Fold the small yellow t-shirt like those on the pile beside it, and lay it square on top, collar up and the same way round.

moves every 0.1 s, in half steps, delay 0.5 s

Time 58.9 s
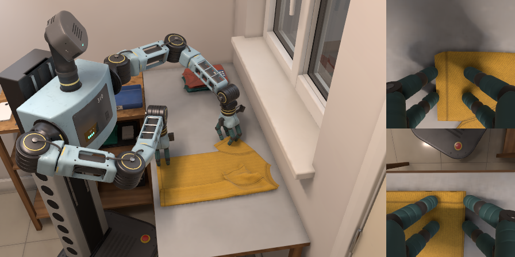C541 R463782527501600495487505599030t518477631i519523631m481523631r481477631e444722456 L531781556503600496564495423030t519523631i519477631m481477631r481523631e476701607

L498502500
hold
L498504500
Lm500499500
R498504498
hold
Rm500501500 L498502498
hold
Rm500501501
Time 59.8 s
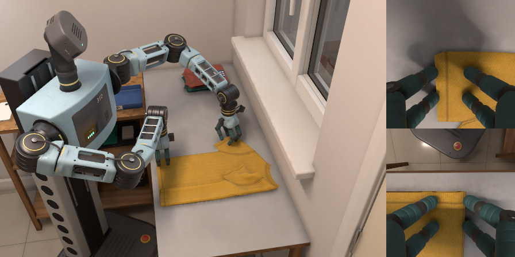C541 R463782527501600496487505599030t518477631i519523631m481523631r481477631e444722455 L531782556503600496564495423030t519523631i519477631m481477631r481523631e476701606

hold
Lm500498501
Rt500500501i500501501
hold
Rt500505500i500496500m500495500r500505500 Lt500494499i500504500m500504500r500495500
R498504494t500506500i500495500 L500502498t500494500
R498504492t500506499m500494500 L502502496i500505500m500505500
R500504490t500506500i500495500m500495500r500505500 L504502494t500495500i500505500m500504500r500495500
R500504492t500506500i500495500m500495500r500505500 L504502494t500495500m500504500r500495500
R500504492t500505500i500495500m500495500 L502502494t500495500i500504500m500504500r500495500
R500504492t500506500i500495500m500495500r500505500 L502502494t500495500i500504500m500504500r500495500
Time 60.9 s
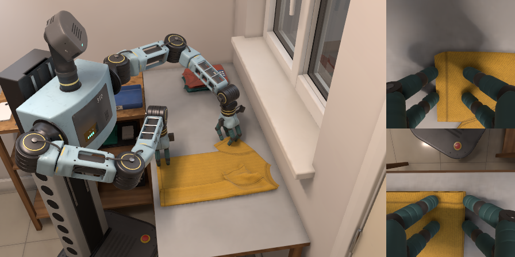C541 R463782527501600495487505599023t518481631i519520631m481520631r481481631e444722455 L531782555503600496563495423023t519519631i519479631m481480631r481520631e476701606

R498504492t500505500i500495500m500495500r500504500 L502502494t500495500i500504500m500504500r500495500
R498502492t500505500i500495500m500495500r500504500 L502504496t500495500i500504500m500504500r500495500
R498504492t500505500i500495500m500495500r500505500 L502504496t500495500i500504500m500504500r500495500
Rt500505500i500495500m500495500 L500504496t500495500i500505500m500504500r500495500
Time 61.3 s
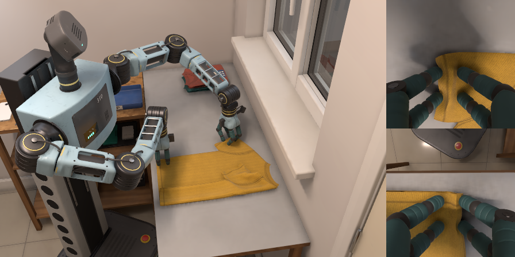C541 R463782526501600495487505599014t518486631i519516631m481515631r481485631e444722454 L532782554503600496563495423014t519514631i519483631m481483631r481515631e477701605

Rt500505500i500494500m500494500r500505500 Lt500494500i500505500m500504500r500495500
Rt500501500m500494500r500505500 L500504498t500494500i500506500m500504500r500495500
Rt500500499i500493499m500493499r500506500 Lt500498499i500507499m500501500r500495500
R500504496i500497498m500491498r500507499 Li500508499r500494500
